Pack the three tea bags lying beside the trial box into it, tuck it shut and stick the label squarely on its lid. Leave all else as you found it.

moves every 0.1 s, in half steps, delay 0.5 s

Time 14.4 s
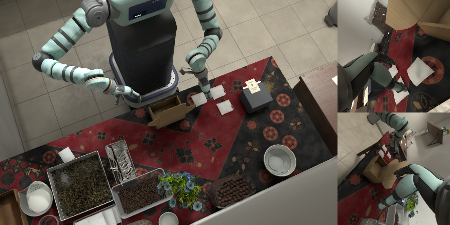C570 R465844386514594469598491516081t513490603i518589604m503590605e374826424 L556880413521598506459504591061t513498605i518425606m503424605e568870492

L500518503t500491499i500507499m500503500
L500512503t499500500i500500499m500501500
L501508502i500499500
L501508502
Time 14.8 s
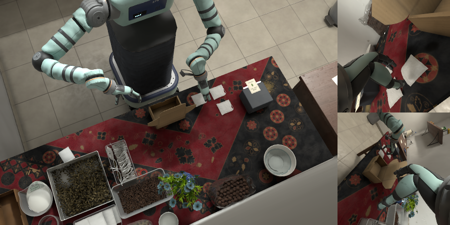C570 R465844386514594469598491516081t513490603i518589604m503590605e374826424 L556887413521598504464504593040t513486605i518434606m503432605e571870495

L501508502t500503500e509496498
L500506503
L500504503
hold
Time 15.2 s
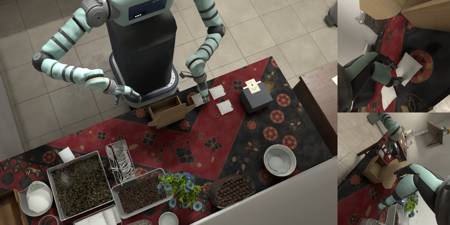C570 R465844386514594469598491516081t513490603i518589604m503590605e374826424 L556892413521598504465504594027t513479604i518441605m504438605e572870497

hold
Lt501503501
hold
Lt501497501i500505500m500505500
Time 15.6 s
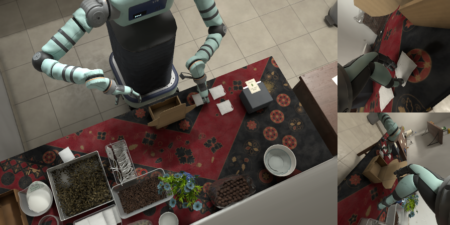C570 R465844386514594469598491516081t513490603i518589604m503590605e374826424 L556894413521598504465504594032t512483604i518438605m504438605e573870497

Lt500496500
Lt500496500i500505500m500505500
Lt500495500i500505500m500505500
Lt501496500i500505500m500505500
Lt501495500i500506500m500505500
Lt501495500i500506500m500505500
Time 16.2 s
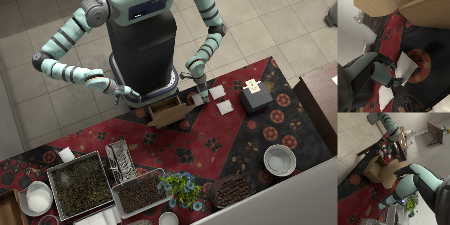C570 R465844386514594469598491516081t513490603i518589604m503590605e374826424 L555894413521598504465503594028t512481605i518440605m504440605e573870497

Lt501495500i500507500m500505500
Lt500495500
Li500505499m500501500
Lt500495498i500508497m500502499
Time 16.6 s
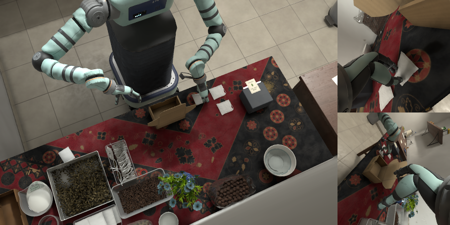C570 R465844386514594469598491516081t513490603i518589604m503590605e374826424 L556894413521598504465504594019t512478605i518445606m504446605e573870497

Lt501491497i500512497m500504499
Lt501488496i499512496m500505498
hold
hold
